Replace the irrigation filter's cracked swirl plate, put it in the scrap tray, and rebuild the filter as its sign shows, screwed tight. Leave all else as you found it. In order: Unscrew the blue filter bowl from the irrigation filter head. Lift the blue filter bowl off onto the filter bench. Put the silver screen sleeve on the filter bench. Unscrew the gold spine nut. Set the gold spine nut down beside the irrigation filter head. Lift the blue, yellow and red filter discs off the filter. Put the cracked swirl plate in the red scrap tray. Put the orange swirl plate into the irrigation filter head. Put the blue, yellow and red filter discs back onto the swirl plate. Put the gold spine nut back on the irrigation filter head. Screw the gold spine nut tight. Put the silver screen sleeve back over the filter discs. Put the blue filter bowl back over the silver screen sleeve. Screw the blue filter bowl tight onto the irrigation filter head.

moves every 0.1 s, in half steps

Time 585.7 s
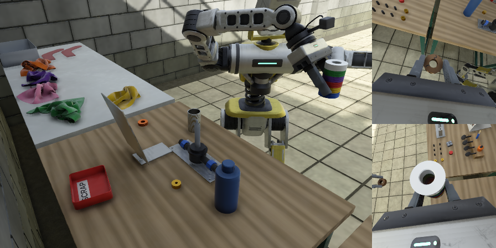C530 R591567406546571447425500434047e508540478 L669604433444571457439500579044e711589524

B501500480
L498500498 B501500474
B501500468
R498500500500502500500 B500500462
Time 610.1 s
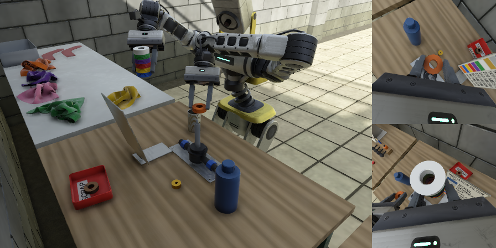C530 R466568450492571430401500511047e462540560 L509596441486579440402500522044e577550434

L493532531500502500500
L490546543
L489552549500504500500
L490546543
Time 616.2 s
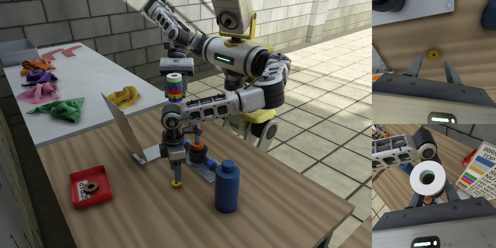C530 R492593452494571430400499508047e468536556 L489646420501600500526500403054e559579430

R574574505
R572570505
R558558506500500498500
R540542504
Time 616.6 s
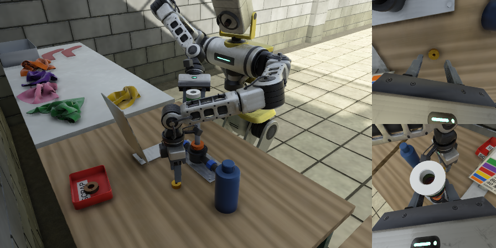C530 R505606453495571430400500507047e476534548 L489646420500600500526500403054e559579430

R522524502
hold
hold
hold
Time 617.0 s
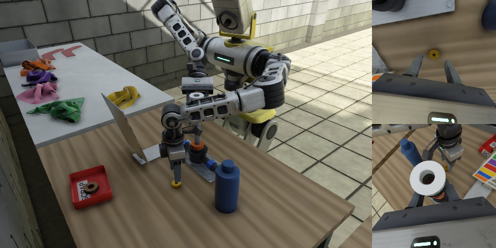C530 R507609453495571430400500507047e477535546 L489646420500600500526500403054e559579430

R500506500 L500520502
R500514498 L500538502
R500522498 L500544500
R500526500 L500538498
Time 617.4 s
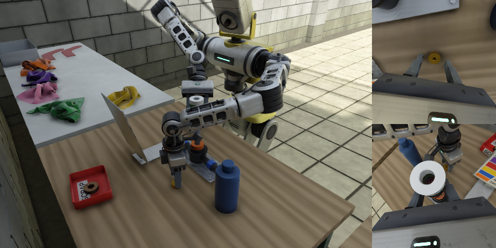C530 R507612453495571430400500507047e476537545 L489654420500600500526500403054e558582430

R500530502 L500532498
R500530500 L500522500
R500538500 L500512500
R500546500
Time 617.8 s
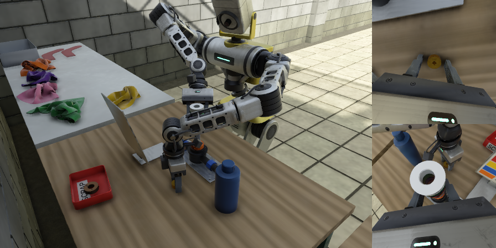C530 R507620453495571430400500507047e475541541 L489658420500600500526500403054e558585430

R500554500
R500556500
R500554502
R500546502
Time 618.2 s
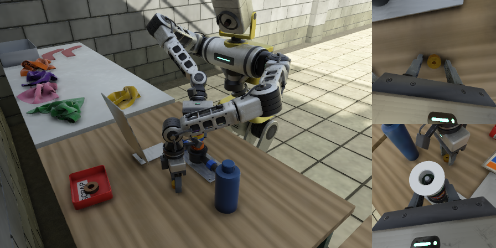C530 R508632453495571430400500507047e472551537 L489658420500600500526500403054e558585430

R500534500
R500524500
R500512500e503504494
hold
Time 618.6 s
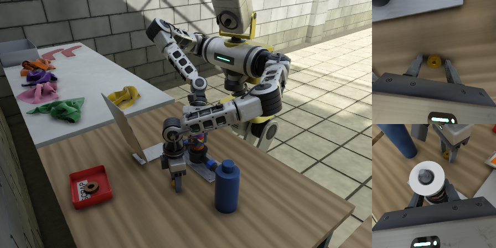C530 R507636453495571429400500507047e471555535 L489657420500600500526499403054e558584430

hold
hold
R500500500500500500500
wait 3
R500500500500500500526 L500500500500500500460
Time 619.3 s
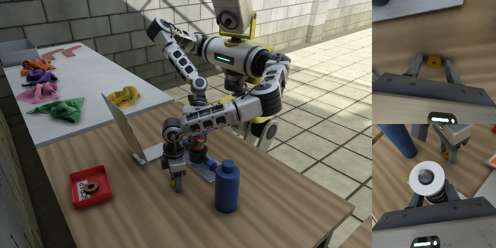C530 R507636453495571429400500507047e471554534 L489658420500600500526500403054e558584430

L500500500500500500460
L500500500500500500460
L500500500500500500490
L500498500500500500490
R500486516 L500478502500498500490
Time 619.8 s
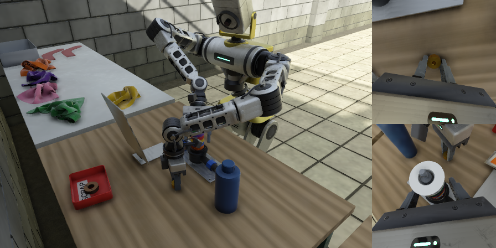C530 R507636453495571429400500507073e471554534 L489658420500600500526500403031e558584430

R502468536 L502450504500494500500
R502454560508500499500 L507424513500476502500
R502452581520500498510 L512412521502454500500
R499462588532500499500 L515412528502440500500e520450498
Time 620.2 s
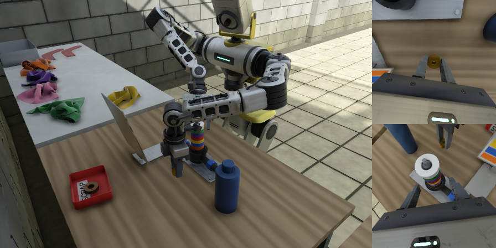C530 R508628465495575434400500507075e471543544 L490643422500600500543500410031e561578429

R497478588542500498500e511444549 L517418532500434500500
R497492588547500497500e488478541 L521424534500432498500
R497500590549500495500 L520430538502430498500
R497504592549500497500 L522434544500430500500
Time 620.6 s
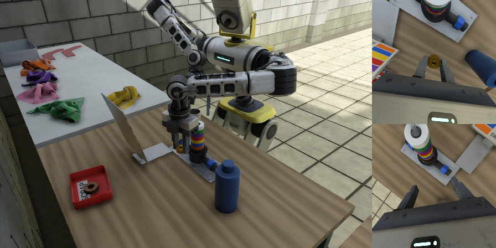C530 R507625485497592462400500508083e470535553 L494626430500600500582500443031e566568429

R497506594549498497500 L526436547500432500500
R497512594547498497500 L529442553500432500500
R495520592541500496500e483510510 L531450557500432500500
R497524570528500497500 L536464566502438500500
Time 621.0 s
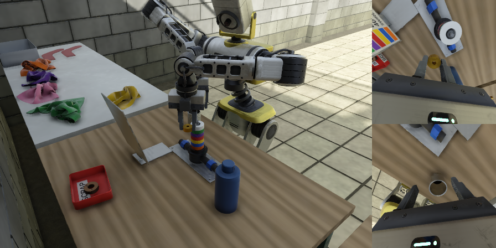C530 R506627505500600494400500507083e465538557 L500613442500600499600500490031e572561430

R498526540 L539478572502448500500e522474506
R498520516504500500500 L532492559502466498500
L520502540500484498500
L510506521500494500500
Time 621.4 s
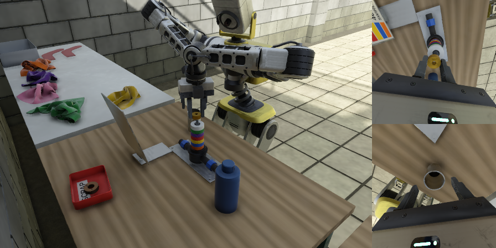C530 R506631510500600500400500507083e465539557 L507611454500600500598500517031e575557431

R500500500
hold
hold
L500506500
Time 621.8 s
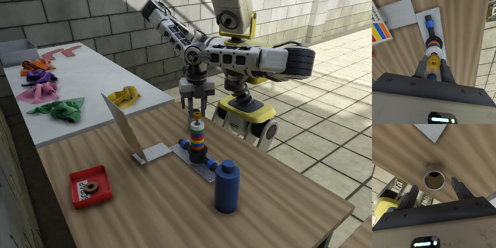C530 R506631510500600500400500507083e465539557 L508611455500600500598500518031e575557431

L500512500
L500518500
L500520500
L498520500
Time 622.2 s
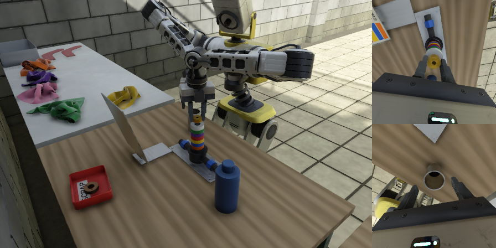C530 R506631510500600500400500507083e465539557 L508615455500600500598500518031e575559430

L500518500
hold
L500502500
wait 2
L500502500500550500500
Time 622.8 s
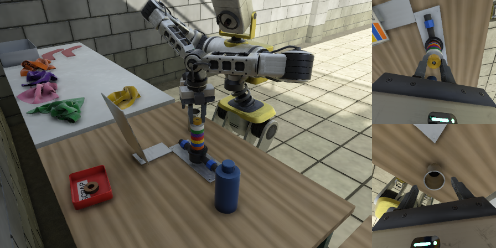C530 R506631510500600500400500507083e465539557 L508617455500600500598500518031e575560430

L500502500500598500500e496510498
L500502500500616500500
L500502500500618500500
L500502500500618500500e500512496
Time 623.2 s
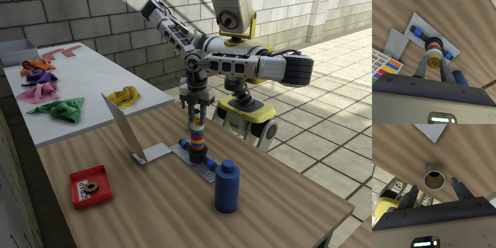C530 R506631510500600500400500507083e465539557 L508617455500600500581500442031e575563429

L500502500500618500500
L500502500500618500500
L500502500500616500500e498510498
L500502500500616500500
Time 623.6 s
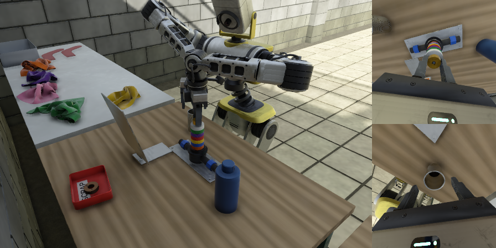C530 R506631510500600500400500507083e465539557 L508617455500600500506500400031e575565428

L500502500500618500500
L500502500500618500500
L500502500500618500500e498510498
L500502500500618500500
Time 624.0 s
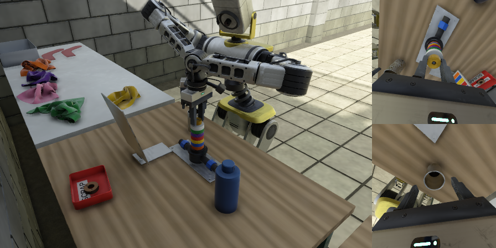C530 R506631510500600500400500507083e465539557 L508617455500600500426500432031e574568427

L500502500500618500500
L500502500500618500500e500508498
L500502500500616500500
L500502500500616500500
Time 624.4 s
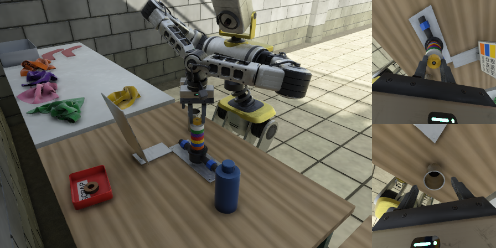C530 R506631510500600500400500507083e465539557 L508617455500600500401500514031e574570427

L498502500500618500500e498510498
L498502500500618500500
L498502500500618500500
L498502500500618500500e500510498
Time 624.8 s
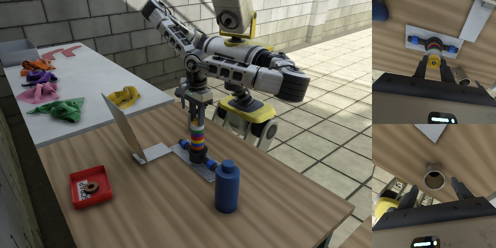C530 R506631510500600500400500507083e465539557 L508617455500600500449500586031e573573427

L500502500500610502500
L500502500500568500500
L498502500500524500500
hold
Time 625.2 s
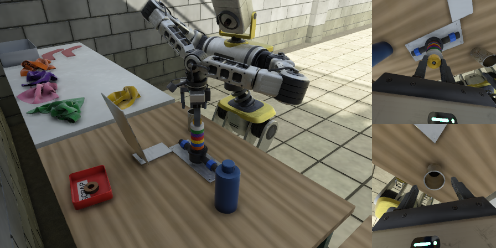C530 R506631510500600500400500507083e465539557 L508617455500600500499500600031e573574427

hold
L500500500500500500500
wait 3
L498502500500498500511
L498502500500488500500
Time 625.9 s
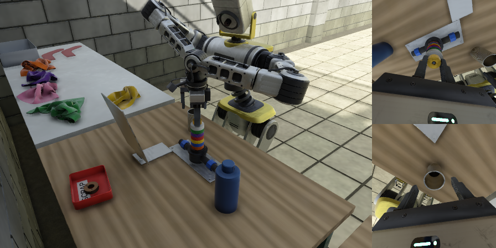C530 R506631510500600500400500507083e465539557 L508617455500600500499500600039e573574427

L500502500500450500500
L500500500500412500500
L500500500500396500500e504490500
L500500500500392500500
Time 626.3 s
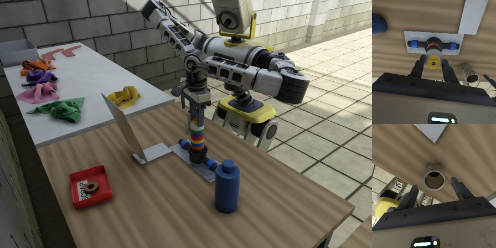C530 R506631510500600500400500507083e465539557 L507617455500600500447500585042e573573427

L502500500500390500500
L500500500500390500500e504492500
L500500500500392500500
L500498500500392500500
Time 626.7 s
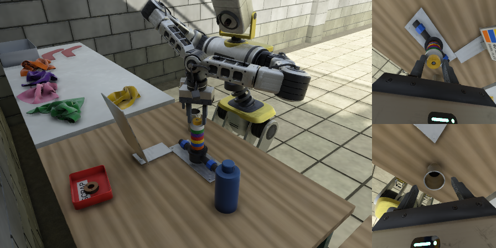C530 R506631510500600500400500507083e465539557 L508617455500600500404500528042e573571427

L500500500500390500500e502486502
L500500500500390500500
L500500500500392500500
L500500500500392500500
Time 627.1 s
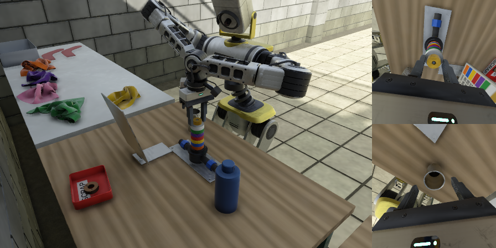C530 R506631510500600500400500507083e465539557 L508617455500600500420500440042e574569427

L500500500500392500500e500486504
L500500500500392500500
L500498500500390500500
L500500500502390500500e504488502
